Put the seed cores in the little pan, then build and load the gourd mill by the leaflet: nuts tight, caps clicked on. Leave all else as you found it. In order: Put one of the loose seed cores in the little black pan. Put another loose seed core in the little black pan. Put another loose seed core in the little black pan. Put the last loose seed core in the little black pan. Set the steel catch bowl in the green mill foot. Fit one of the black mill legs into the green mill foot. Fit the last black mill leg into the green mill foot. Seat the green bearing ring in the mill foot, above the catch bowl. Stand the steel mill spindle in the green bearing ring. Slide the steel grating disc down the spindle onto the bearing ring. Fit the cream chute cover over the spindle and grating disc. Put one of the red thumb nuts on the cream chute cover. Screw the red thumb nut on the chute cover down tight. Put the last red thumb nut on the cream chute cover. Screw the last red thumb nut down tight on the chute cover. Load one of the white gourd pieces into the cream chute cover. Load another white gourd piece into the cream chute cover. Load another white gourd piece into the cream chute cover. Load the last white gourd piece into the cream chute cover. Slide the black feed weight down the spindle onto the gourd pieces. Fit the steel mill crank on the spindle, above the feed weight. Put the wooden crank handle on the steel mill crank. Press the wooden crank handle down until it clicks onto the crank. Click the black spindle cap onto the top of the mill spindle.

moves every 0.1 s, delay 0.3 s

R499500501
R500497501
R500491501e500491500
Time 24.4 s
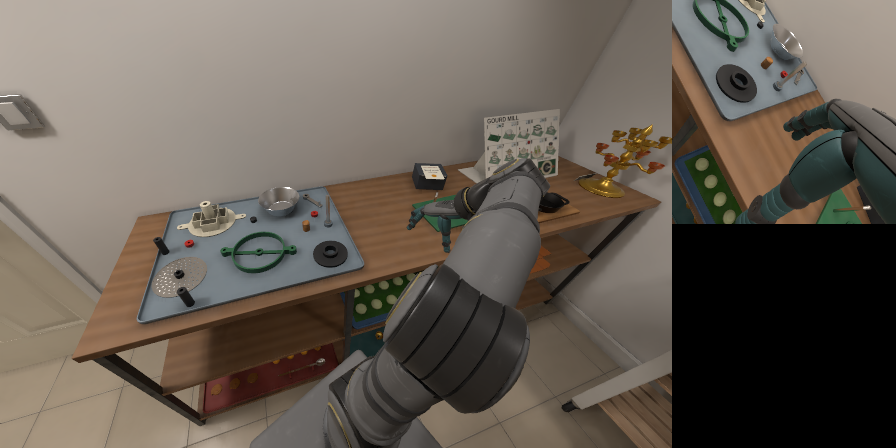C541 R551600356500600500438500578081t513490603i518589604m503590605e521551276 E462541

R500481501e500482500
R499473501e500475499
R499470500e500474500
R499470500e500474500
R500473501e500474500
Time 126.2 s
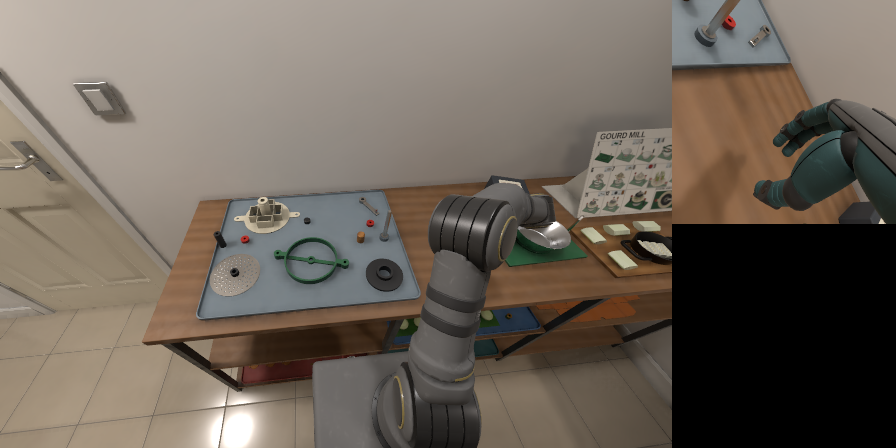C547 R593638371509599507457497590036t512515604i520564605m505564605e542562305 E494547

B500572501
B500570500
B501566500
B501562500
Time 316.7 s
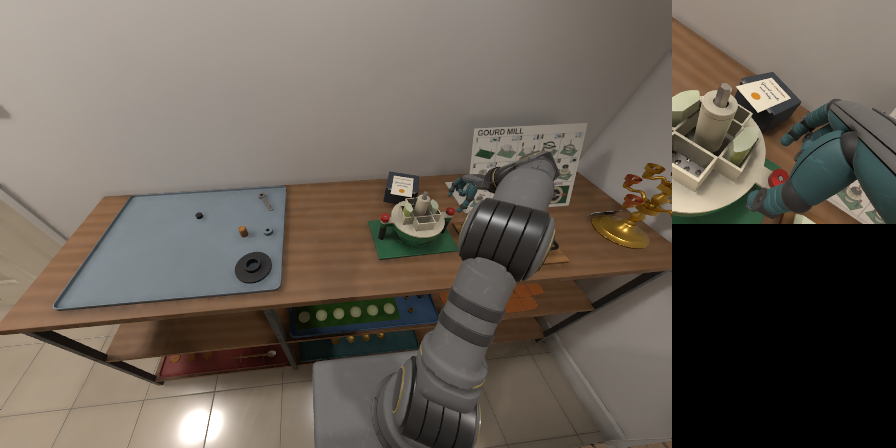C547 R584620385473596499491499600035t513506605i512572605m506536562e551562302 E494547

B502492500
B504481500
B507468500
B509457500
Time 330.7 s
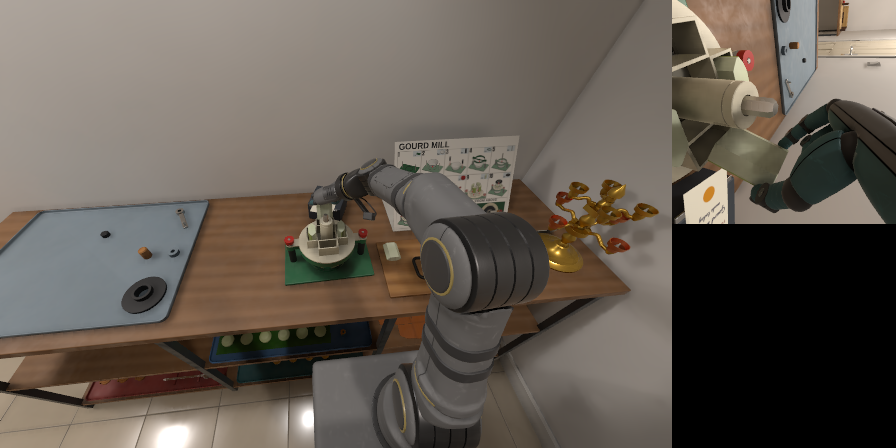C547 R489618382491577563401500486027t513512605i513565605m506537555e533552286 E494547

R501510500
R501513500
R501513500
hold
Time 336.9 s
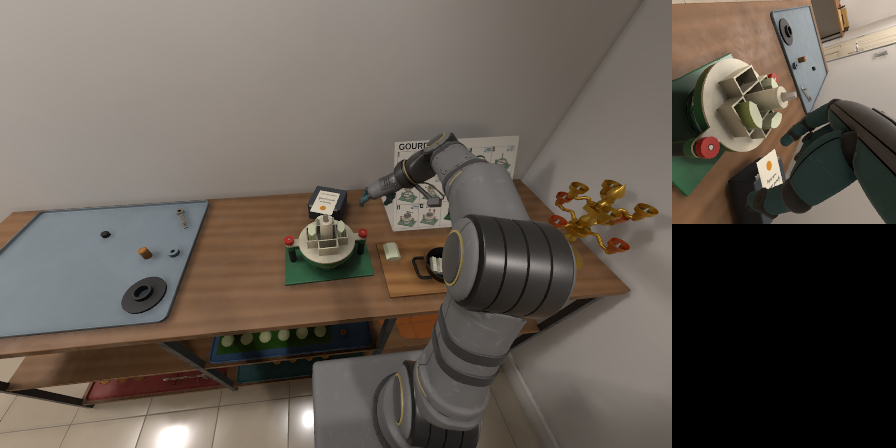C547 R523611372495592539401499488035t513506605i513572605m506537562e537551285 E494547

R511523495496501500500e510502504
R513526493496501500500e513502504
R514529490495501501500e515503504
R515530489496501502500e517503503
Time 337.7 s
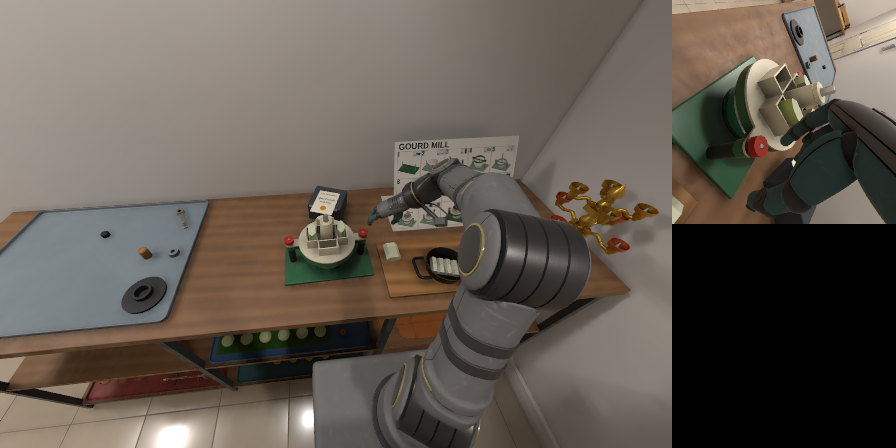C547 R530626368494595531401497490035t513506605i513572605m506537562e543553288 E494547

R510518482501500505500e526504489
R509513482502500505500e527504485
R508508483504500505500e526504481
R507502484506500504500e525504477
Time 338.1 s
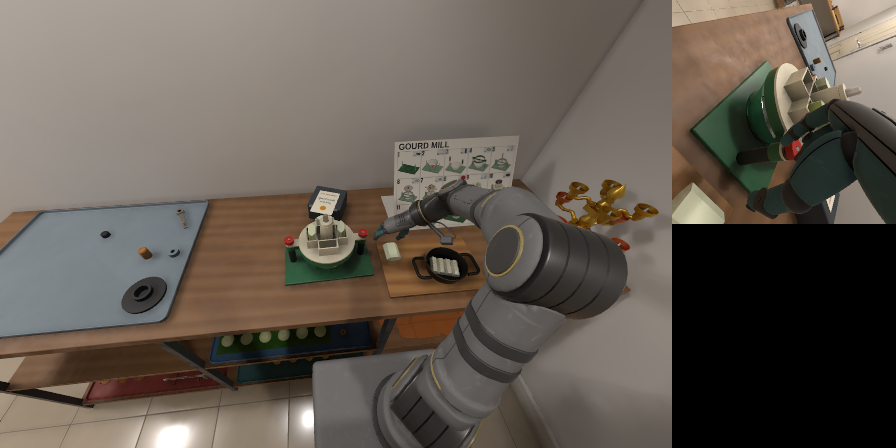C547 R534635362490595529401493491035t513506605i513572605m506537562e551554287 E494547

R507498486508500503500e522504474
R507494487509500502500e519503471
R507490488510500501500e516503469
R507488489511500499500e513503468
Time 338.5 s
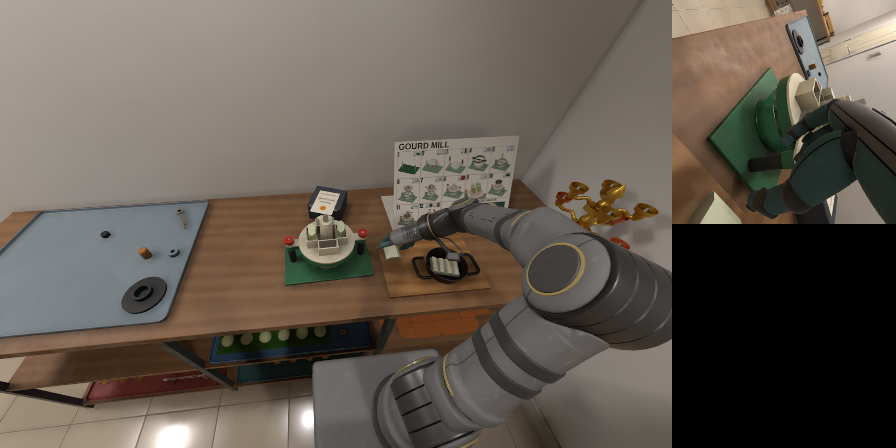C547 R537638356485593534401488491035t513506605i513572605m506537562e560555281 E494547

R508486491511500498500e509503468
R508486492511501497500e505503469
R508487493510501497500e502502471
R507488493509501496500e500502474
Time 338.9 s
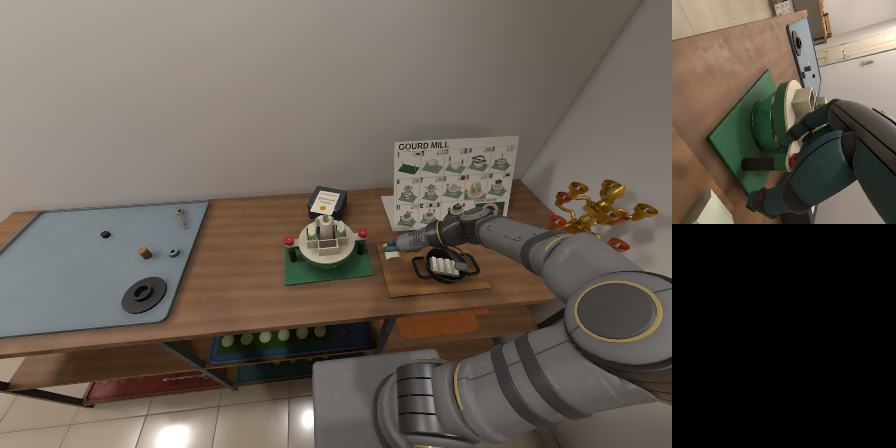C547 R539635352485588545401489489035t513506605i513572605m506537562e566556271 E494547

R506489494508500496500
R505491495507500496500
R504493497505500497500
R503495498503500498500
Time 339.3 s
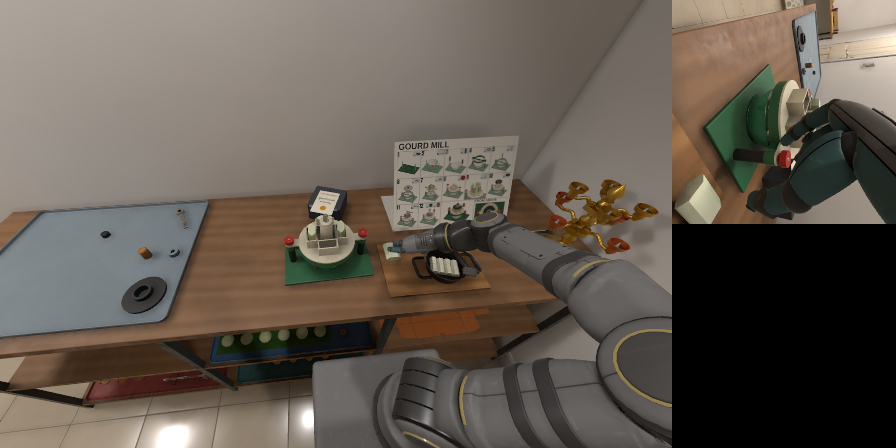C547 R542630350489582556401494489035t513506605i513572605m506537562e567557260 E494547

R502497499502500499500
R501498500
hold
hold
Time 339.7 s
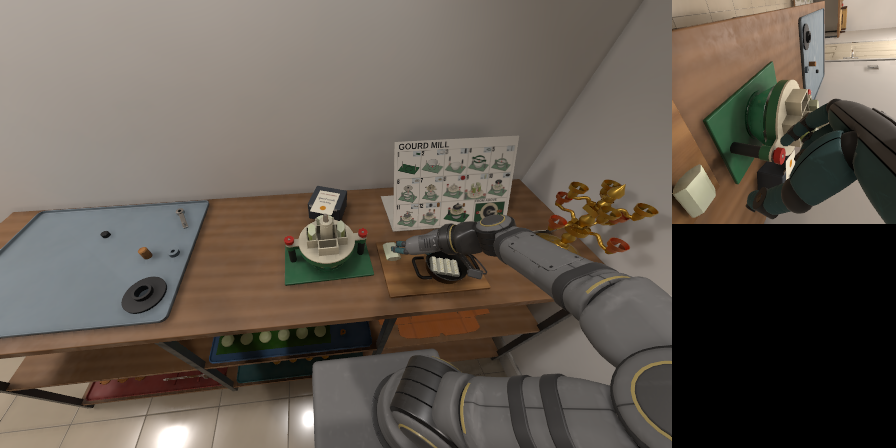C547 R543627349492579561401499489035t513506605i513572605m506537562e566557255 E494547

R501514506i500501500
R502529512
R502545519
R502553523
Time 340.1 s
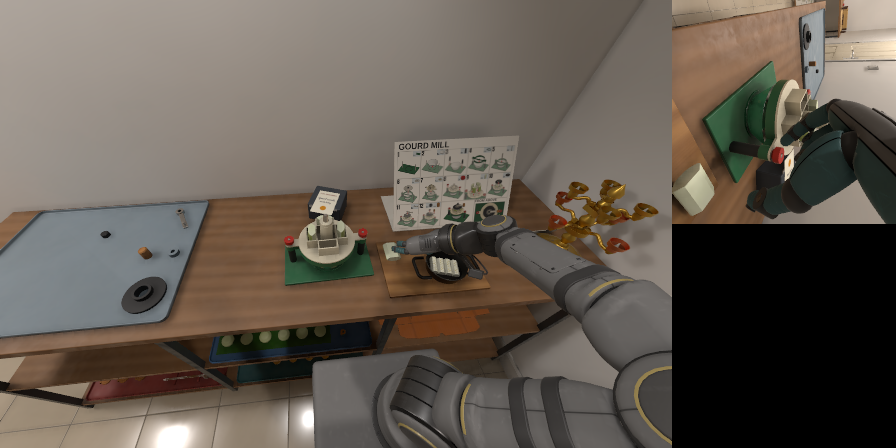C547 R543627349492579561401499489035t513506605i513572605m506537562e566558254 E494547

R501553522e537528535
R501546518e531528530
R500530511500501499500e519519518
Re507509508
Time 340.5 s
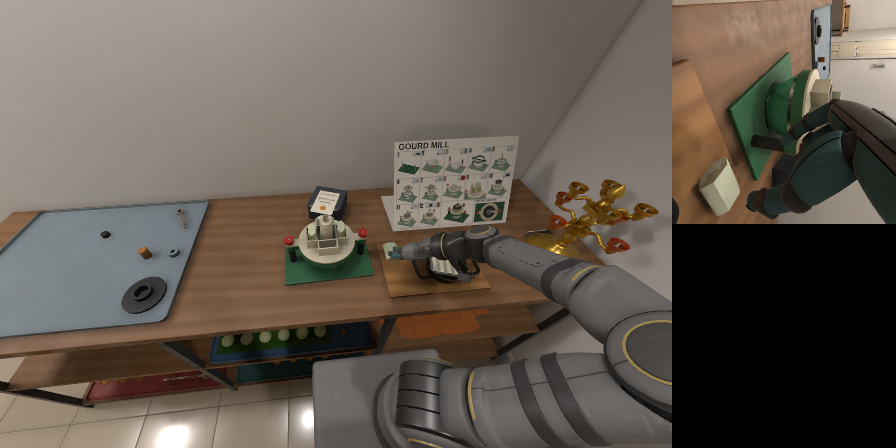C547 R544642355492579561401498489036t513506605i513572605m506537562e574562263 E494547

hold
hold
hold
R499507507
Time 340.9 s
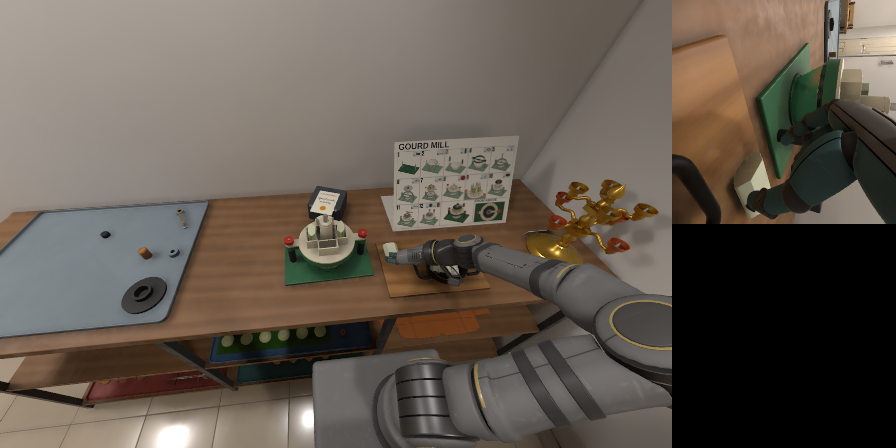C547 R544652359493579561401499489036t513506605i513572605m506537562e582569271 E494547

R498515513
R498521517
R498520516t500502500i500497500
R498514511t500504500i500495500
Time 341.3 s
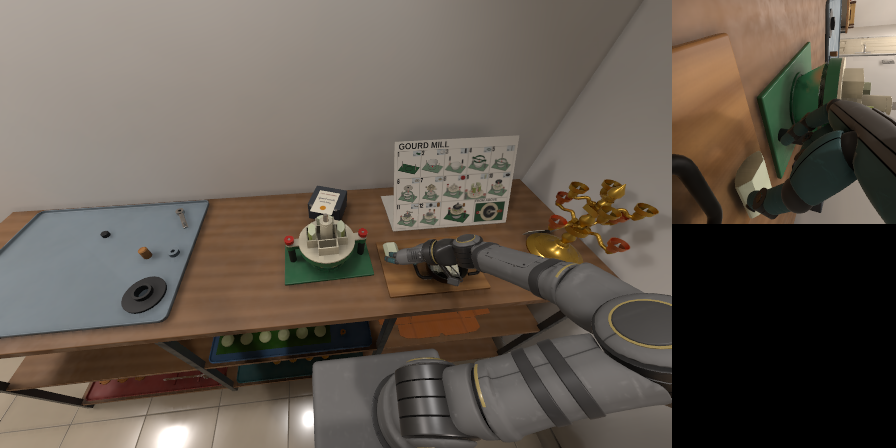C547 R544653360493579561401499490036t513506605i513572605m506537562e582569272 E494547

R499507507t500504500i500495500
Rt500504500i500495500
Rt500504500i500495500
R500500500t500504500i500495500
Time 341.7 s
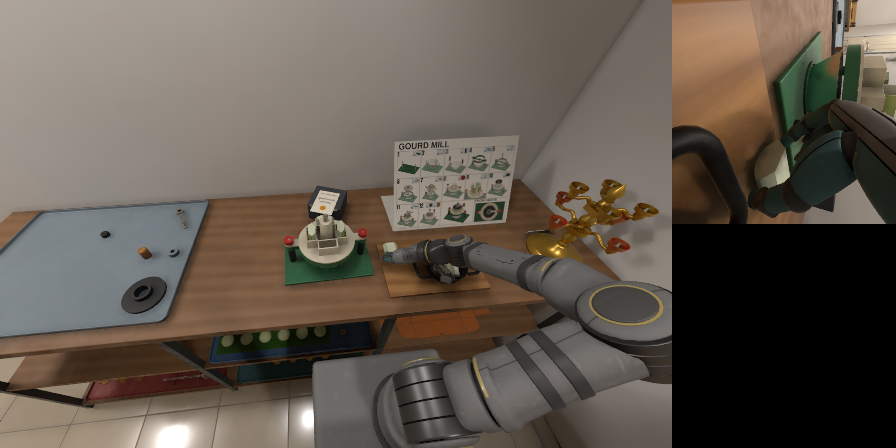C547 R543659364493579561401499489032t513508605i513569605m506537562e585575279 E494547

Rt500501500i500498500
Rt500505499i501495499m500500499
Rt500506499m500500497
Rt500507499i500494499
Ri500494500m500500497
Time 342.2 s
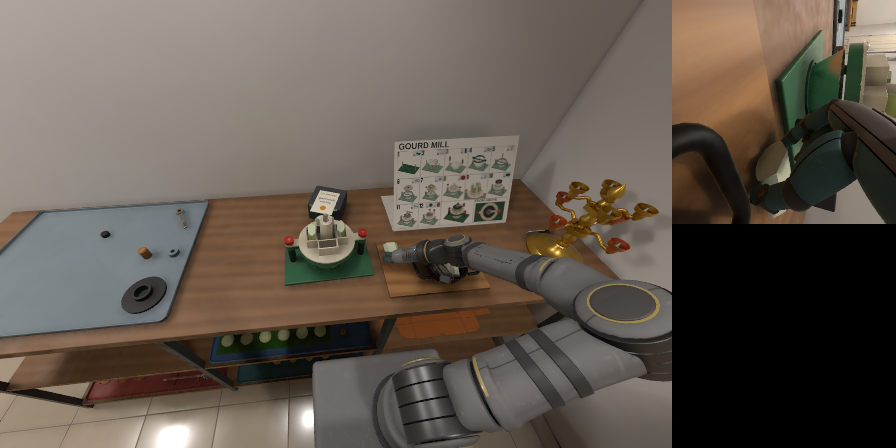C547 R543660365493579561401499490028t513510605i512566605m506537562e586575279 E494547

Rm500500497
R500498501
R500487500i501493499m500500497
R498474499498500500500
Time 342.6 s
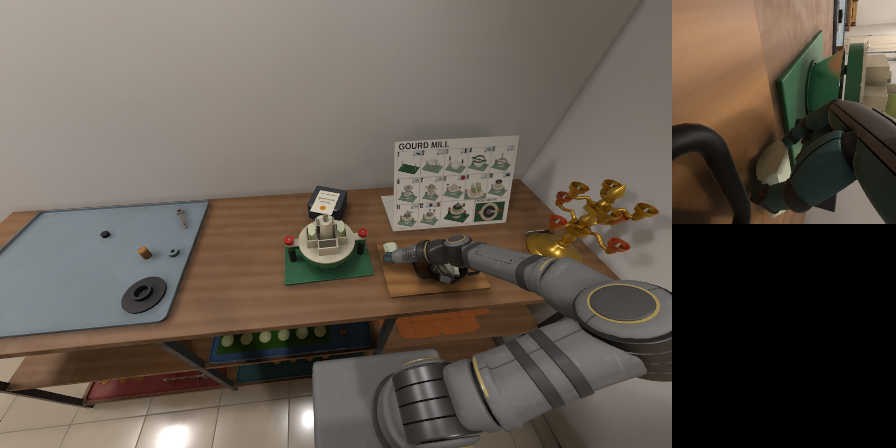C547 R543660365493579561401499490027t513511604i512565605m506537558e586575279 E494547

R493459492495500499500
R487449486491500499500
R483444481487500499500
R481442479485499499500
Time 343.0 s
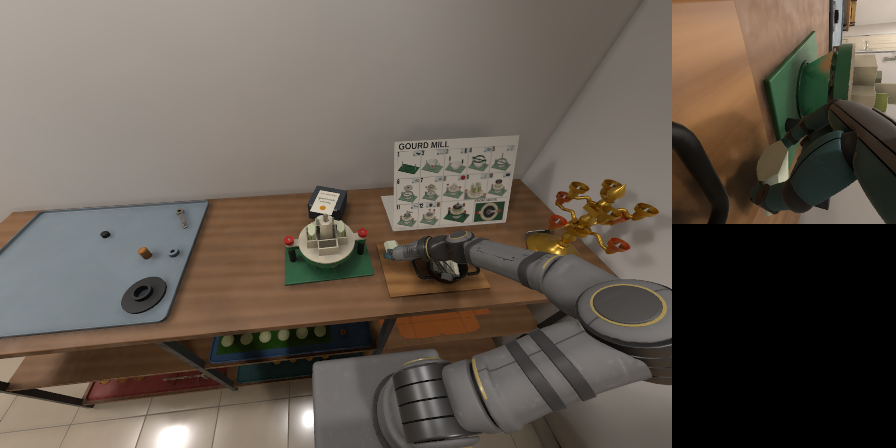C547 R543654364493579560401499490027t513511604i513565605m506537555e584573278 E494547

R480442478485499499500
R479443477484499499500
R475446476482499499500
R471451476478499498500
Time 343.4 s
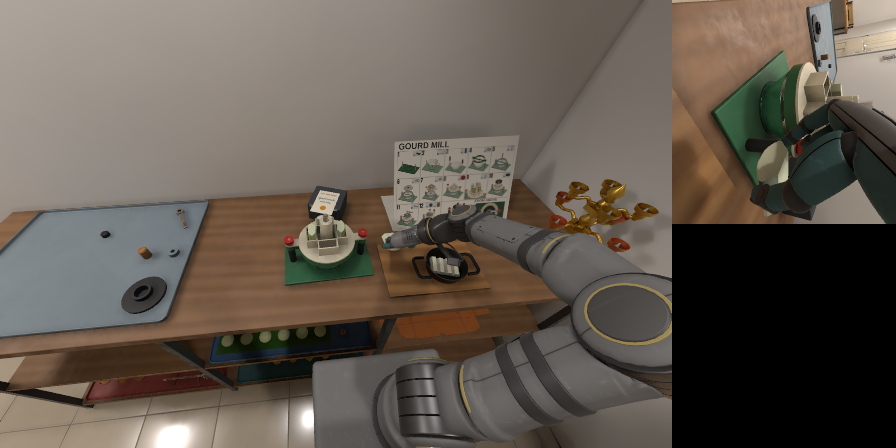C547 R538635358495587548401500490027t513511604i513564605m506537555e570559272 E494547

R463466478473499498500
R458483482470499497500e448489525
R460494491473499498500e418492535
R466498499479499498500e409501536
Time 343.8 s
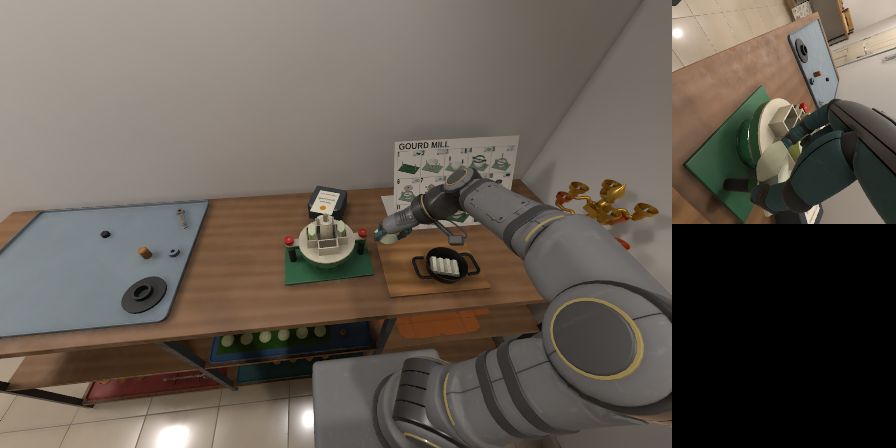C547 R529617349497596528401500489027t513511604i513564605m506537555e555551266 E494547

R472499503484499499500e424510533
R475501505485499499500
R471502510482500498500
R460505519476500497500
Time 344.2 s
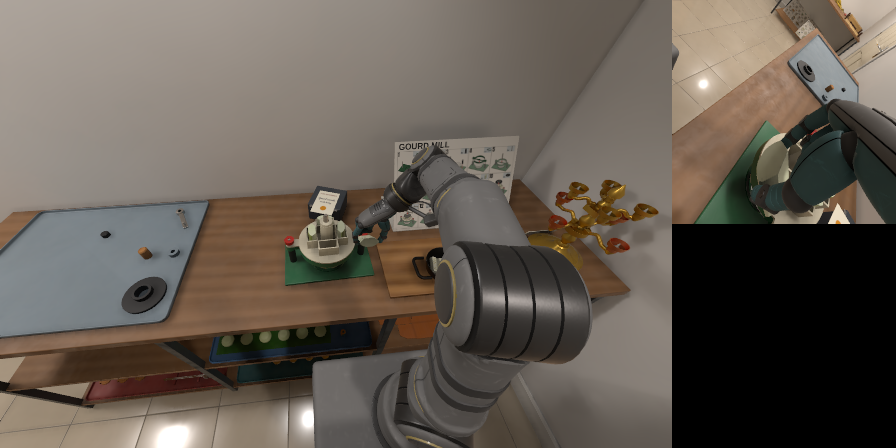C547 R516615344500600498401500489027t513511604i513564605m506537555e532549275 E494547

R453509525473500497500
R454511526473499498500t501507500
R466509520480499499500
R482505511488500499500
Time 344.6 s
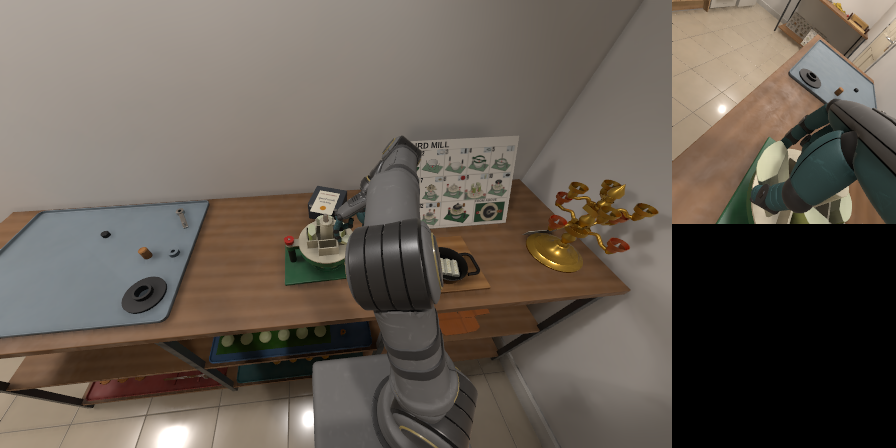C547 R504615348503597475401500488027t513511604i513564605m506537555e513556288 E494547

hold
hold
hold
R501499500501500501500
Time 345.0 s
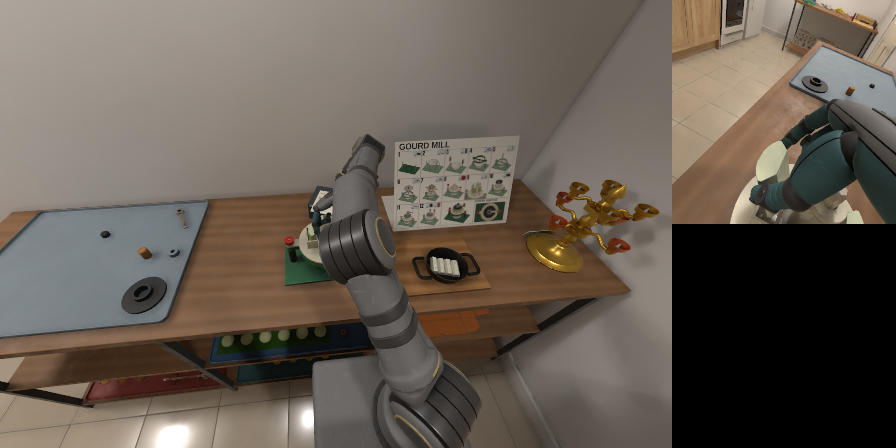C547 R493618353506588453401500487027t513511605i513564605m506537555e506569304 E494547

hold
hold
hold
R500500501499500500500
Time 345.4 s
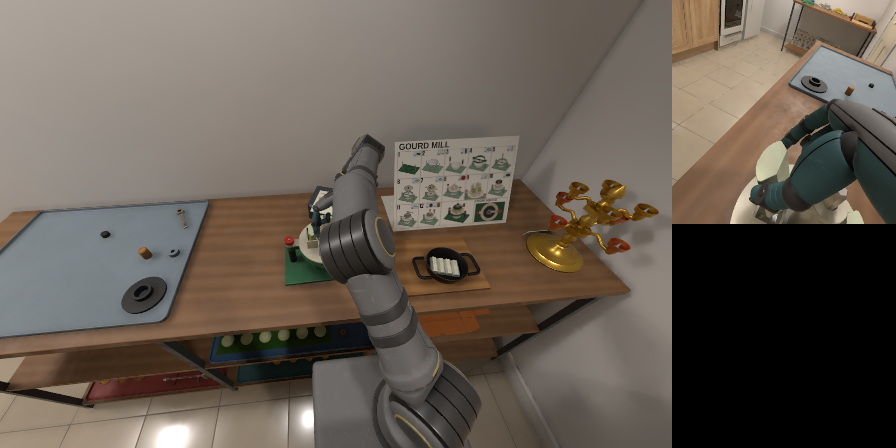C547 R493618353505588454401499488027t513511605i513564605m506537555e506569304 E494547

R499502501
R499506501499500499500
R500509500
R501512500
R501512500
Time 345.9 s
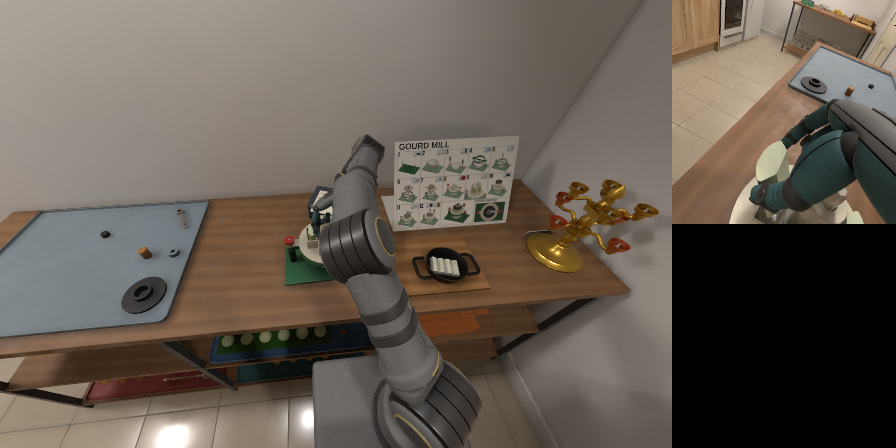C547 R493619353505588453401499487027t513511605i513564605m506537555e506570304 E494547

hold
hold
R501501500
hold
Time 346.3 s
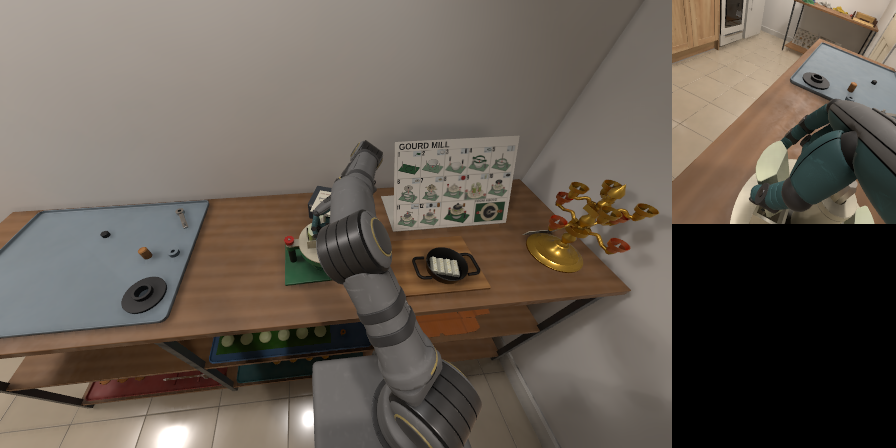C547 R493623353506588453401500487027t513511605i513564605m506537555e505571305 E494547

hold
hold
R500500505503500501500
R499501509508499501500
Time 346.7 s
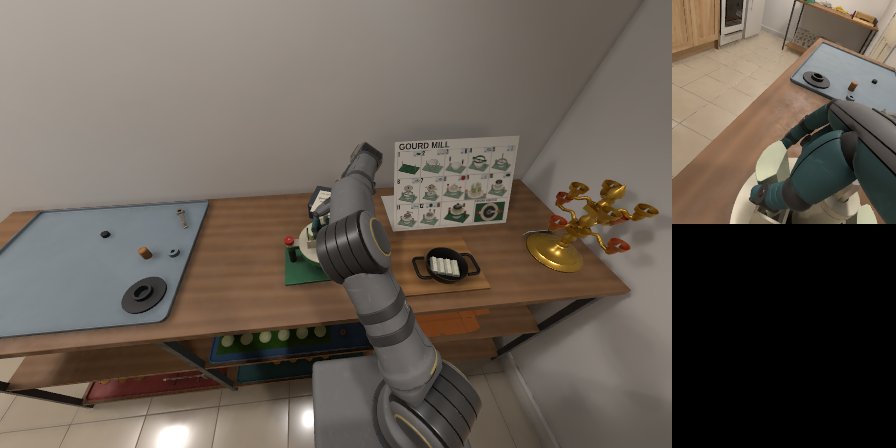C547 R493623353506588453401500487027t513511605i513564605m506537555e505571305 E494547

R499503510514499502500
R499505507519500502500
R500506503521500503500
R501507500522500503500
R502507498522500503500
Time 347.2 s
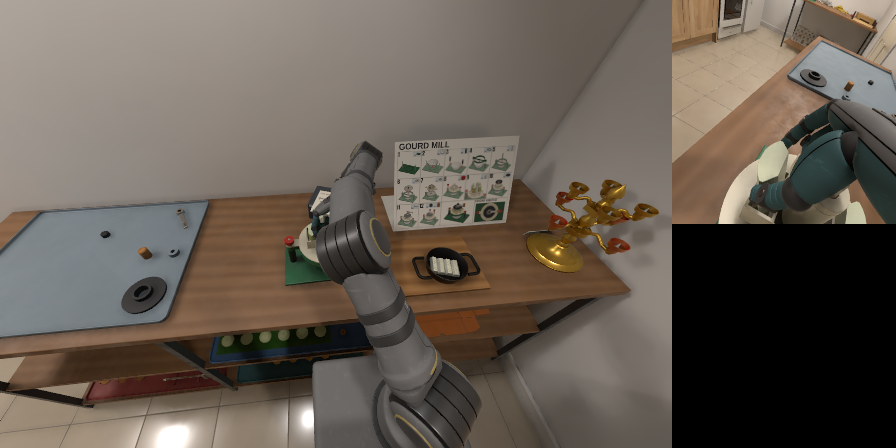C547 R492624356505591460401500487027t513511605i513564605m506537555e504570304 E494547

R502508497521500502500
R501509497516500502500
R501509499510500501500
R501507500
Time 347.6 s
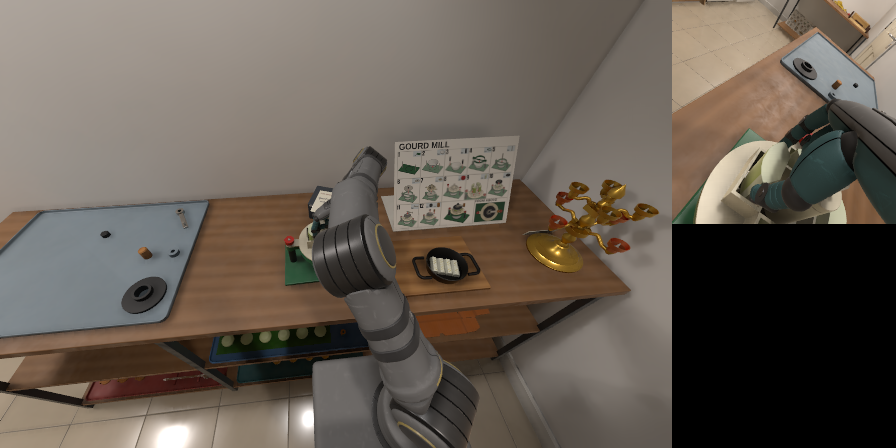C547 R492627357502599484401500487027t513511605i513564605m506537555e504564296 E494547

R501503500502500500500
hold
hold
hold
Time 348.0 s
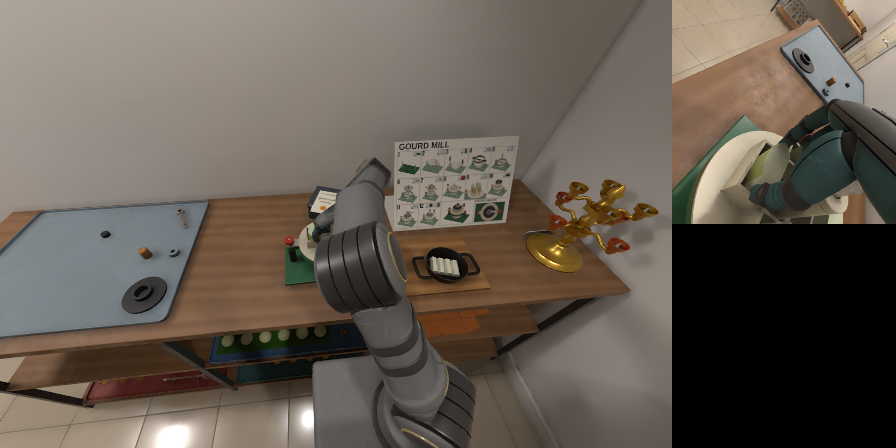C547 R492630357500600499401500487027t513511605i513564605m506537555e505560290 E494547

R500499501t500505500i500496500
R500498501t500502500i500499500
Rt500499500i500501500
Rt500498500i500501500
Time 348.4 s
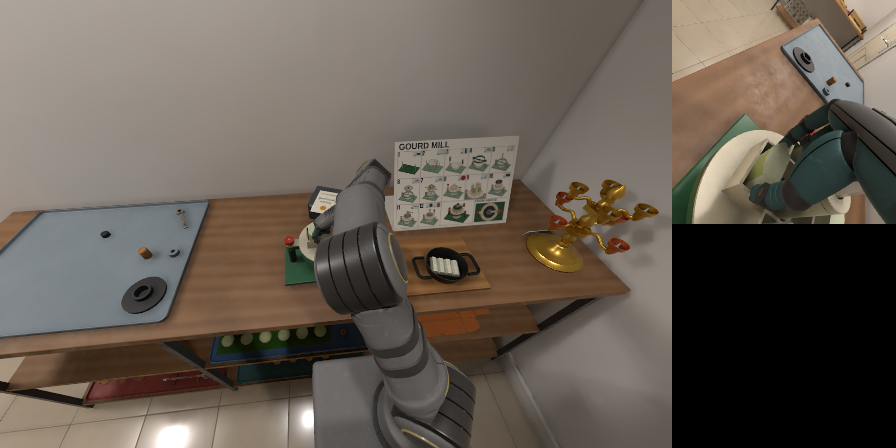C547 R492630357500600500401500487027t513511605i513564605m506537555e505560290 E494547

Rt500498500i500501500
Rt500497500i500502500
Rt500496500i500505500m500500501
Ri500505500m500500504
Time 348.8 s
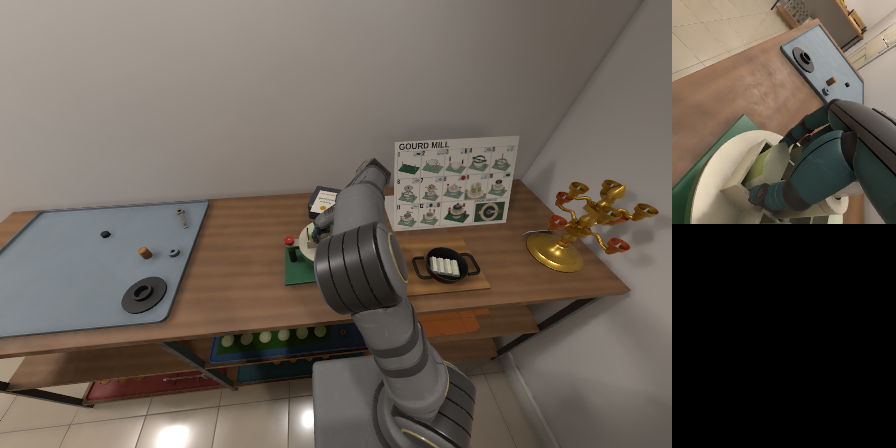C547 R492630357500600500401500487029t513510605i513566605m506537555e505560290 E494547

Rt499499500i500504500m500500505
R501495500m500500505
R500483500m499500504e507494496
R494475499
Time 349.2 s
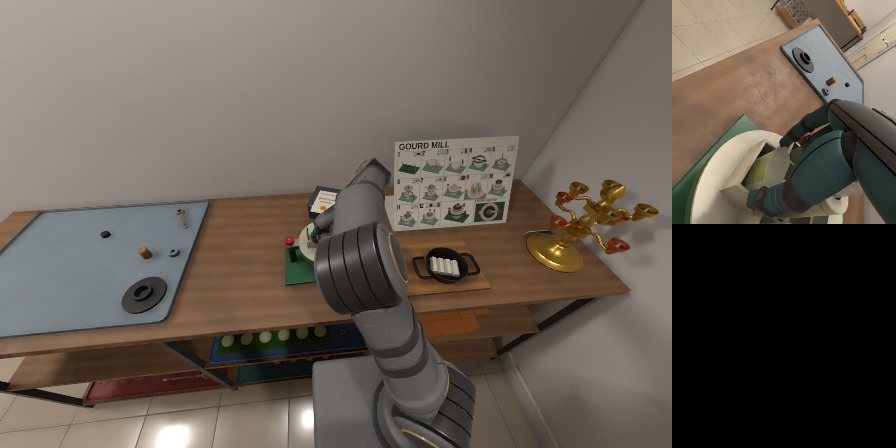C547 R492630357500600500401500487034t513507605i513570605m506537556e505560290 E494547

R478475495501500500500
R461484491502500500500
R449494487
R447503487502501501500
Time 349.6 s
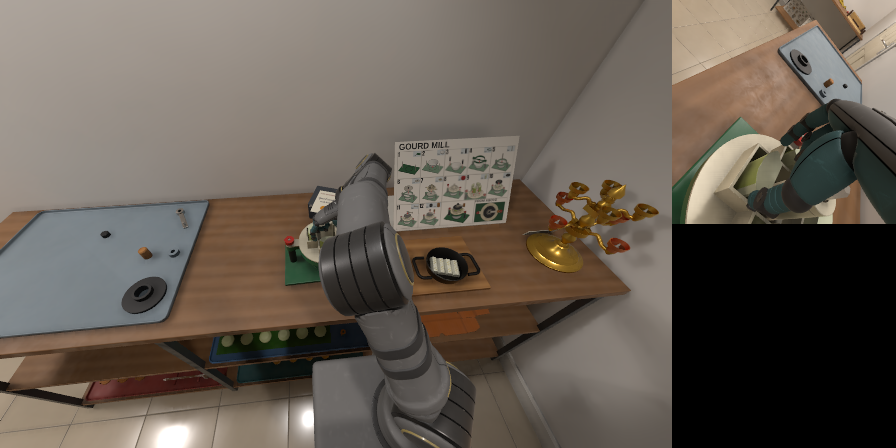C547 R492626357500600500401500487035t512507605i513572605m505536562e507559289 E494547

R454510488502501501500
R466512491
R481508495
hold
